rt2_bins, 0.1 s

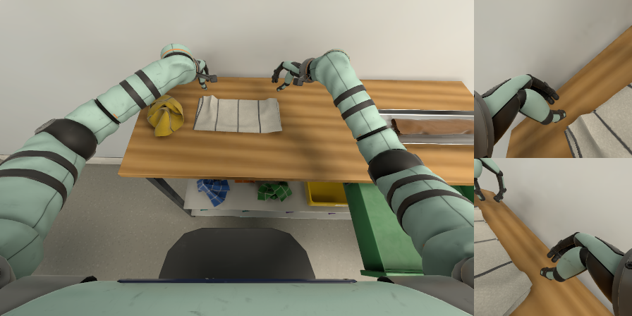R 657 -140 907, 10 36 -93, 92 33 22, 22, tips 12 22 105, 18 57 105, 4 56 105. L 663 111 907, 16 -10 -98, -99 2 -17, 22, tips 13 -21 104, 18 -56 105, 4 -57 105. Base. Head 0 55. Camera 126 0 1355, 47 0 -88, 0 -100 0

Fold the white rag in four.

0 128 128 129 128 127 128 185 128 128 128 128 128 128 128 128 128 128 128 129 128 128 128 185 128 128 128 128 128 128 128 128 128 128 128 128 128 128
